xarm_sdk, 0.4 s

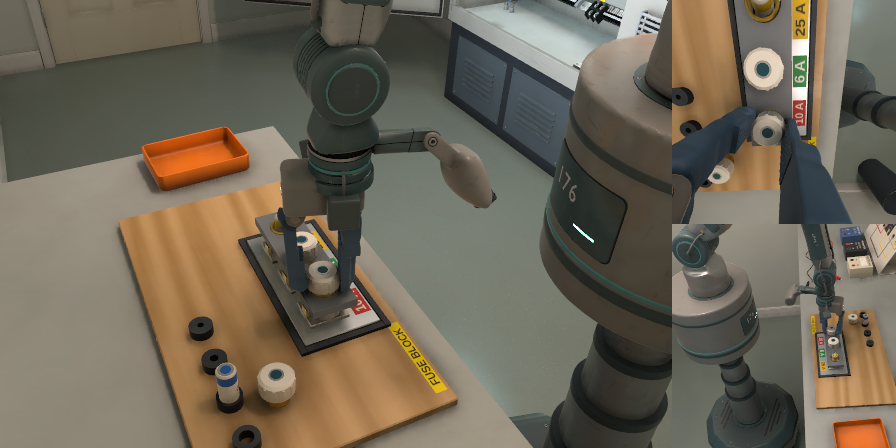R 459 18 73, 0 -1 -100, -100 8 0, 36. Camera 569 567 566, -15 -79 -60, -98 19 0
arm.set_servo_cartesian([458.6, 18.0, 73.4, 179.9, -0.6, -94.4])
arm.set_gripper_position(344)

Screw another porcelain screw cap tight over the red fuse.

arm.set_servo_cartesian([468.0, 32.6, 73.0, 180.0, -0.2, -147.5])
arm.set_gripper_position(245)
